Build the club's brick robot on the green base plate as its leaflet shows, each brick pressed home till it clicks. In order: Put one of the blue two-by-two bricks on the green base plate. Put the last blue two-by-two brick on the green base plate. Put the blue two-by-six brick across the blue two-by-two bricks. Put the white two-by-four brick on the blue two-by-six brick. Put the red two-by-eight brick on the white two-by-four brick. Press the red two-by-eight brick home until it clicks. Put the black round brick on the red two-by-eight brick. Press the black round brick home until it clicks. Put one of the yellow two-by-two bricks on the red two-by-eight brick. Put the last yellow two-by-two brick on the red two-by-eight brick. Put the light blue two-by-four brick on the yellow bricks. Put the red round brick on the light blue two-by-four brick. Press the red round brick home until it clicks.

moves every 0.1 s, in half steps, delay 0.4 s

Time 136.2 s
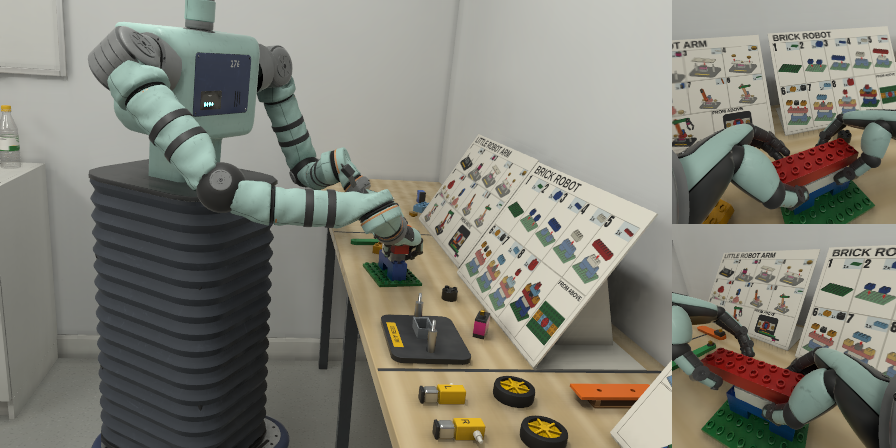C517 R539605551485577562597500524026t513518605i517557606m504557605e451565512 L535599565515576437403500476042t513488604i517434605m504433605e484584657

Rt501527491i499482494
hold
hold
Lt500495500i500505500m500505500
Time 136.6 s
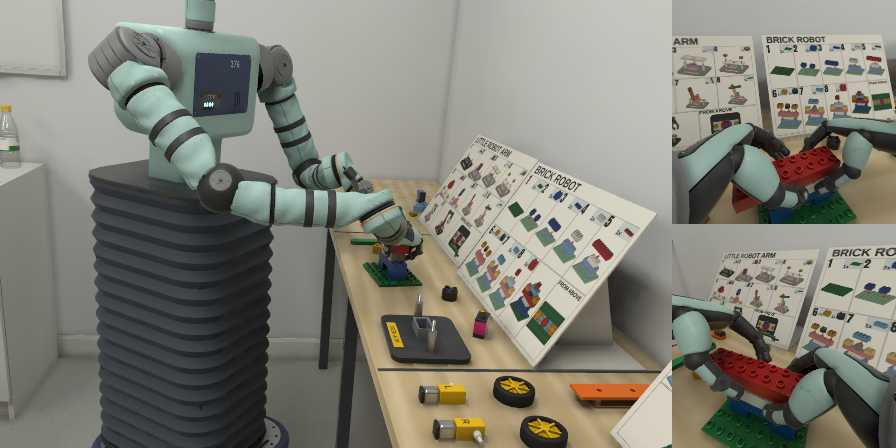C517 R539605551485577563597500524026t513518605i518556606m503557605e451565512 L537598559516574434403500477042t513488604i517434605m504433605e486584653

hold
Lt500495500i500505500m500505500
Lt500496500i500505500m500505500
Lt500496500i500505500m500505500
Lt500496500i500505500m500505500
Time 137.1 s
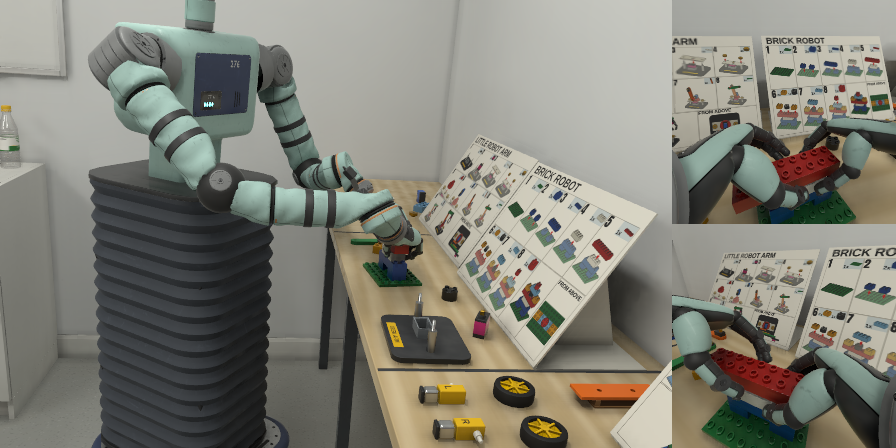C517 R539605551485577563597500524026t513519605i517557606m503557605e451565512 L537598559515573434403500477041t513488604i517434605m504434605e487584653

Lt500501500i500501500m500501500
Lt500496499i500503499m500501499
Lt501492498i500505498m500503498
Lt501490498i500506499
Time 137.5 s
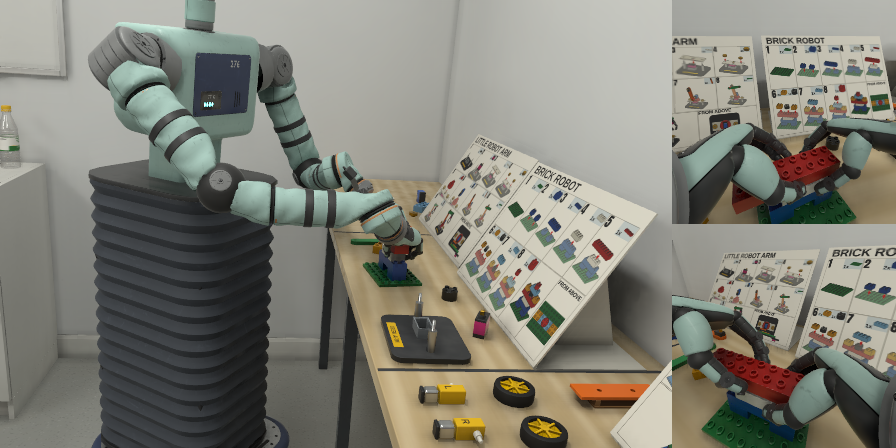C517 R539605551485577563597500524026t513518605i517557606m503557605e451565512 L537598559516573434403500477030t513483604i517440605m504439605e487584653

Li500507499m500504499
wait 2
R498498501t501525492i500483494m500492497 L500496500
Rt501521494i500485495m500493498 L499494498
R498498501t500519495i500487496m500494498 L501492491
Rt500517496i500488497m500495499 L502494484
Rt501516496i500489497 L502496480
R496498502t501515497i500490497m501496499 L502498480
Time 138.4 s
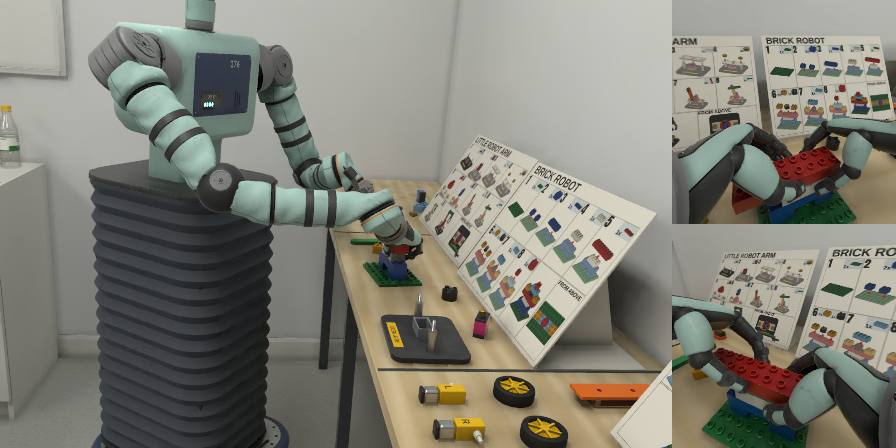C517 R539605551485577562597500524026t513518605i517557606m503557605e451565512 L537598559515573434403500477027t513481604i518441605m504441605e487584653

Rt501514497
hold
Rt501513498i500491498m500496499
hold
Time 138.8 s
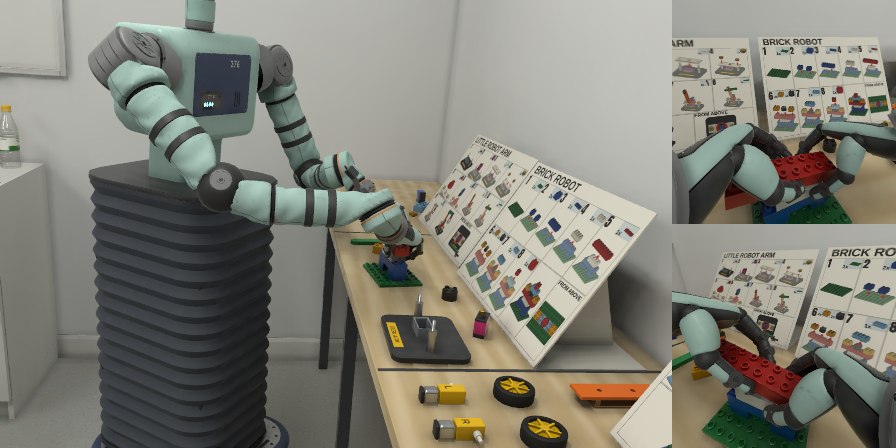C517 R539605551485577562597500523026t512518605i517557606m503557606e451565511 L538597557516573434403500477027t512481604i518442605m504441605e487584650

hold
R497498503
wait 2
R498498501t503521494i500486496m500493498 Lt503480495i500512496m500506498
Rt504532488i499479492m500490496 L500498500t505467487i499521492m500511496
Rt505536485i499476490m500488495 L500496500t506459481i499527489m500514495
R498500501 L500494500497498499500t506460480i499526489
Rt504534486 L498492501495498498500t506459480i500527488m500514495
Rt504532487i502477491m501489496 L497492503492500497500
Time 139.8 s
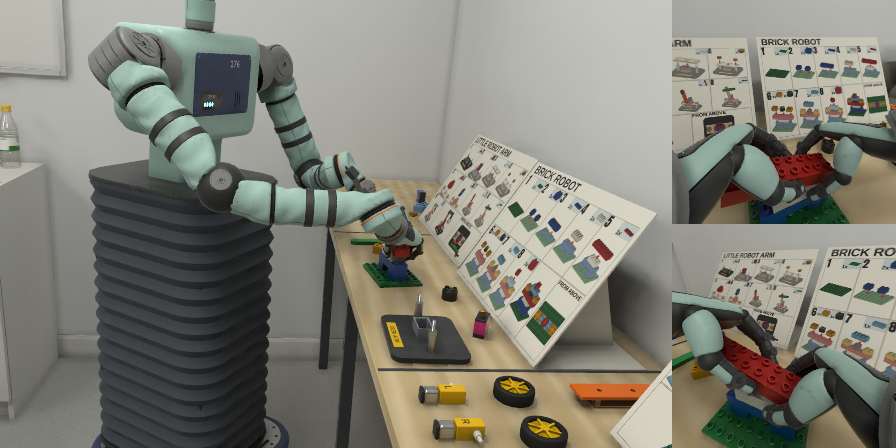C517 R539605550485577562597500523026t512518605i518557606m503557606e451565511 L538597556515573434403500477026t512481604i518442605m504442605e488584649

Rt504530489i502479492m501490496 L498496505483500496500t505462481i499526489m501514495
Rt503527491i502481494m501491497 L498498505474500494500t504463483i501525490m501513496e495496535
R496498502t502525492i500483494m501492497 L496502506471500493500t503465485i501523491m501511496
Rt502523493i501484495m501493498 L496506506471500493500t502467486i501522492
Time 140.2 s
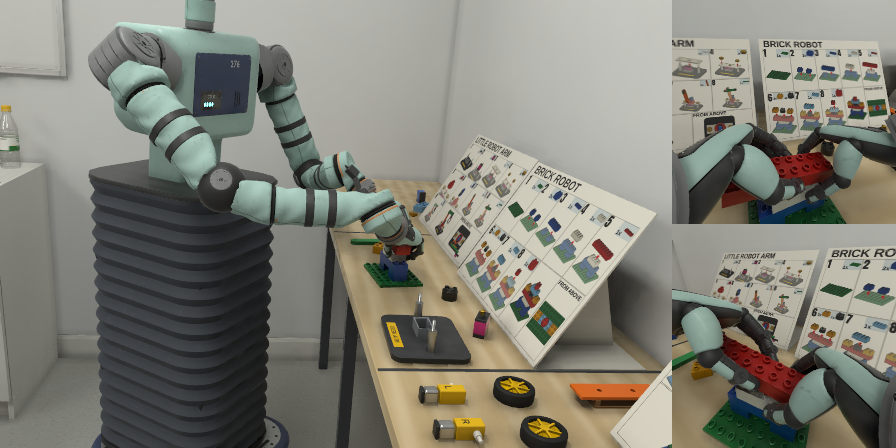C517 R540605550485577562597500524025t512519605i514557605m502557605e451565511 L538597556517571432403500477025t513480604i517442605m503442605e487584649

R498496501t501522494 L495502504t502469487i503521492m501510496
Rt501521494i500485496m500493498 L497498503495502498500t501470488i503520493m501509497
R497496499t501520495i499486496 Lt501471489
Li499519494
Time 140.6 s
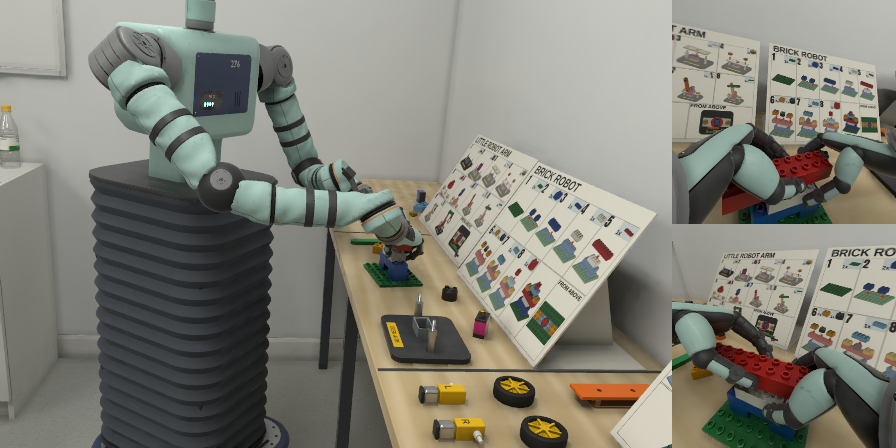C517 R540605550485577562597500524026t513519605i517557606m503557605e451565511 L538597557520556420403500476025t514480604i514442605m503443605e485584656

Rt502521494i499485495 Lt502472490i498518494
Rt502523493 Lt502473490
Rt502524493i499484495
Rt503528491i499481494m500491497
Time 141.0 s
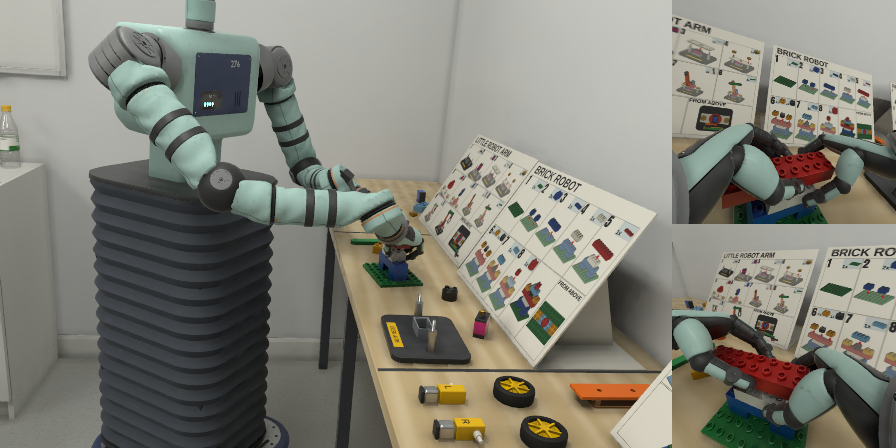C517 R540605550485577562597500524026t513518605i518557606m504557606e451565511 L538597557520552417403501477025t513480604i519442605m504442605e484584658

Rt502523493i499485495m500492497 Lt502475492i500517495m500509497
Rt501508499i500495499m500497500 Lt502479494i500514496m500507498
Rt500499500i500501500m500501500 L500500500t501482495i501512497m500506498
Rt500499500i500501500m500502500 Lt501484496i501510497
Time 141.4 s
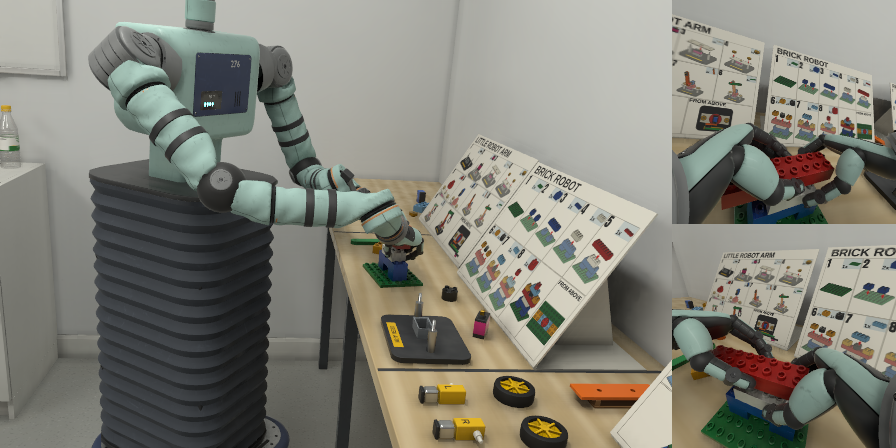C517 R540605550485577562597500524026t513518605i518556606m503557606e451565511 L538597557520552417403501477025t512480604i517442605m503442605e484584658

R499496498t500498500i500502500m500502500 Lt501486497i500509498m501505499
R501490487t500498500i500502500m500503500 Lt501487497
R504484472t500495499i500507499m500506499 Lt501488497i499507498m500504498
R508474453t500491499i500512499m500510499 Lm500504498
R509464440t500500499i500502500m500501500 L497496499502498499500t501489498
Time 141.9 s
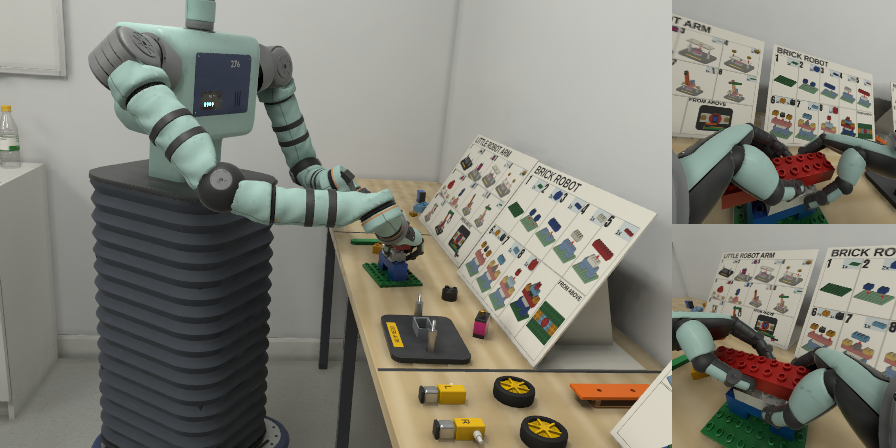C517 R540605550485577562597500524030t513516605i518558606m503559606e451565511 L538597557520552417403501477026t512481604i518442605m503442605e484584658

R493462442502506499500t500497500i499504500m500504500 L498496494503498501500i500507499
R472458449504514500500t500494500i499506500m500507500 L498498490503498503500i500506499m500503499
R454448443505522502500t500487501i500513500m500514500 L497498488505498502500t501489498
R444440434507526501500t500483500i500517500m500517500 L497496488505498502500
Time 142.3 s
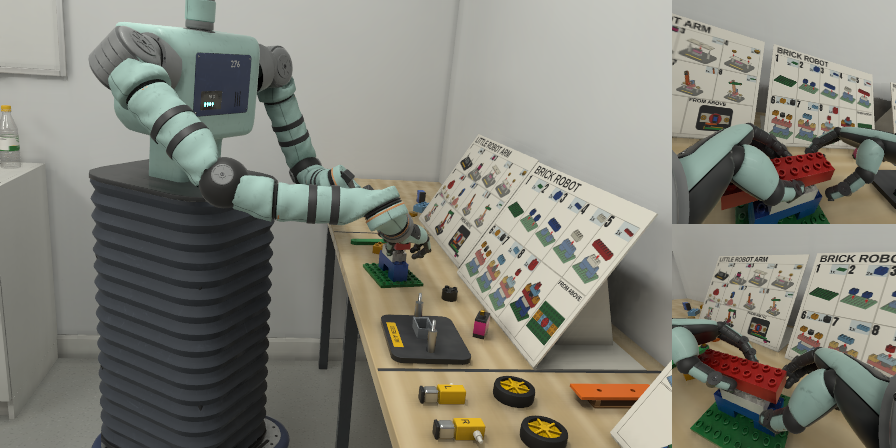C517 R541601544485577563597500523040t513512604i518564606m503564605e453562509 L538597557520552417403501477027t512482604i517442605m503442605e484584658

R441438432511530500500t500484499i500514499m500517500 L499496487504498505500
R442438429511532500500i500511498 L501498491504498505500
R442438429511532500500 L500498496
R444438433513534499500
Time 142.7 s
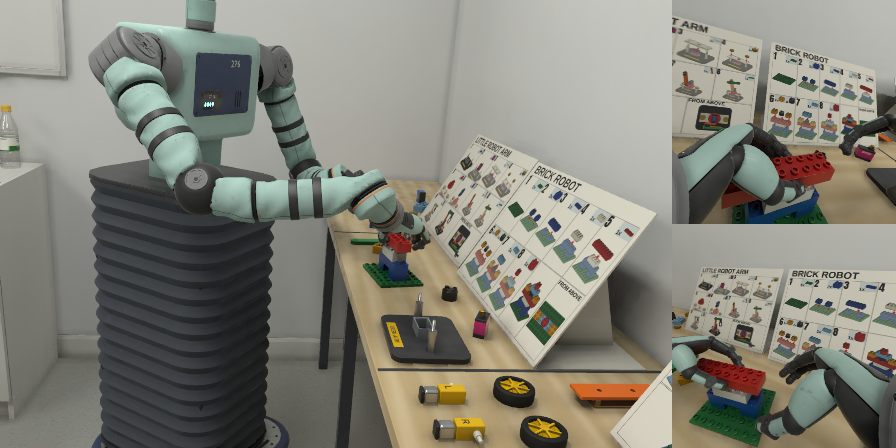C517 R535591529493575566599500511060t513502605i518575606m503575606e445563499 L538598555520555419403500476027t512482604i517442605m503441605e484584655

R444440433513534499500
R444440433512534497500e425494471
R444440434511536495500e427492476
R442438435511536495500e428486478
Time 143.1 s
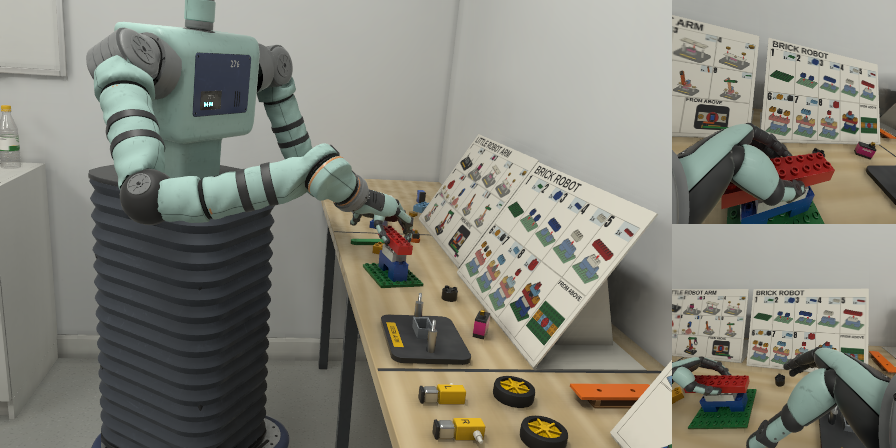C517 R524577513511570571599500486081t513490603i518589604m503589606e426565486 L538598553520557421403498474027t512482604i517442605m503441605e484585652

R442438433509534496500e431482481
R444438433509532496500
R444438434508532494500
R444438434508530494500
